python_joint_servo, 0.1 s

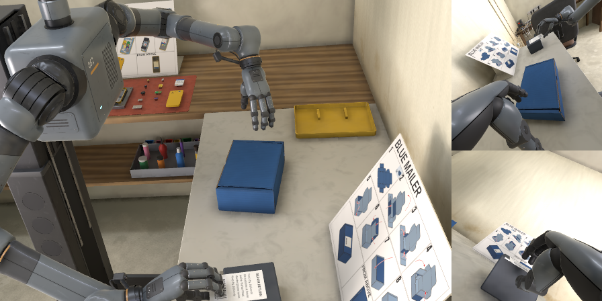R joints -39 35 4 100 -6 39 43, 406 -417 882, 79 27 -56, 56 9 83, 33, tips 17 22 124, 26 71 125, 6 71 125, -15 71 121. L joints 22 67 -29 125 83 -65 -15, 470 172 944, -11 2 -99, -42 90 6, 96, tips 17 13 122, 29 -106 123, 6 -107 124, -18 -107 121. Torso joints 688. Base. Camera 579 -1117 1686, -13 82 -55, 99 9 -10
right.servo_j([-0.688, 0.607, 0.076, 1.740, -0.099, 0.682, 0.745])
right.gripper.move(0.033)
right.move_thumb(0.017, 0.022, 0.124)
right.move_index(0.026, 0.071, 0.125)
right.move_middle(0.006, 0.071, 0.125)
right.move_ring(-0.015, 0.071, 0.121)
left.servo_j([0.384, 1.174, -0.511, 2.188, 1.450, -1.132, -0.264])
left.gripper.move(0.096)
left.move_thumb(0.017, 0.013, 0.122)
left.move_index(0.029, -0.106, 0.123)
left.move_middle(0.006, -0.107, 0.124)
left.move_ring(-0.018, -0.107, 0.121)
torso.move(0.688)
base.move(0.000, 0.000, 0.000)

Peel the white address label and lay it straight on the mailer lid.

right.servo_j([-0.689, 0.606, 0.077, 1.741, -0.099, 0.682, 0.745])
right.gripper.move(0.028)
right.move_thumb(0.017, 0.025, 0.124)
right.move_index(0.026, 0.068, 0.125)
right.move_middle(0.006, 0.068, 0.125)
right.move_ring(-0.015, 0.067, 0.121)
left.move_index(0.029, -0.106, 0.124)
left.move_middle(0.006, -0.106, 0.125)
